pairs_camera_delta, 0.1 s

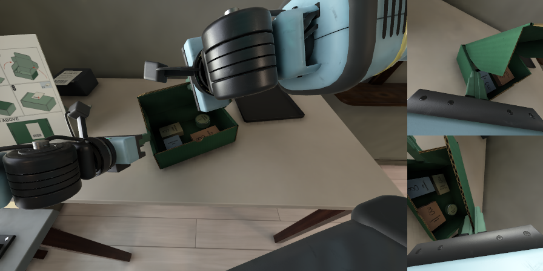R -27 -120 361, -31 -19 93, -25 -93 -28, 2. L -154 6 411, 29 -22 93, 95 -4 -31, 0. Base. Head -17 48. Camera 395, 0 -67 -74

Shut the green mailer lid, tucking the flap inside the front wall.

R: position x=+0 y=+0 z=+1 rotation rx=+0.7 ry=+0.4 rz=+0.3 grip=-2 | L: position x=+0 y=+2 z=+2 rotation rx=-0.6 ry=-0.1 rz=+0.0 | base forward=+0 left=+0 turn_left=+0.0 | head pan=+0.0 tilt=-0.1
